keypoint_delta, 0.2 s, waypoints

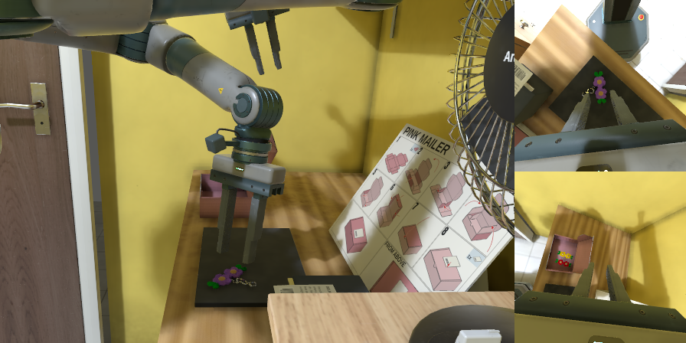R 29 46 977, 26 85 46, 93 -34 11, 30. L -21 358 669, -10 98 -14, -81 0 58, 48. Base. Camera 416, 1 30 96, 100 -5 0

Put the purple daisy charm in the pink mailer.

R500500500 L501517500500501502497501499 B500500500
